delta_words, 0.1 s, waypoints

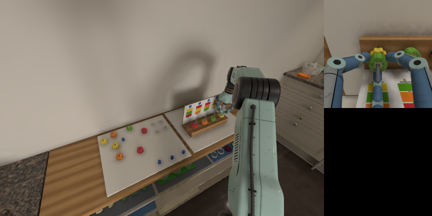R 384 564 651, -1 100 -1, -100 -1 6, 33, tips 0 -24 146, 21 13 146, -22 12 146. Base. Head -27 39. Camera 662, 0 63 77, 100 0 0

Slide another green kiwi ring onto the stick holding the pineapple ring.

R left 1 up 24 near 1 cw 1 open 11t500494500i505503500m496503500 B500500500
